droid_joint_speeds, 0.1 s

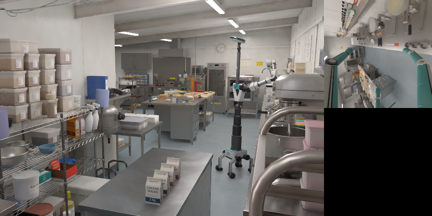R joints 130 54 -81 95 -66 72 38, 519 -88 969, 59 58 -56, -70 2 -71, 174, tips 0 -93 199, 81 47 200, -81 46 200. Torso joints 522. Base. Camera -3112 -3825 1199, 42 89 -16, 91 -42 0

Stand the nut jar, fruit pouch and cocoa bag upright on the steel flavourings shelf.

[-0.23, -0.09, 0.09, 0.03, 0.25, -0.10, -0.36, 0.00, 0.000, 0.000, 0.000, 0.011, 0.000, -0.001, 0.000, 0.000, 0.000, 0.001, 0.000, 0.000, 0.00]
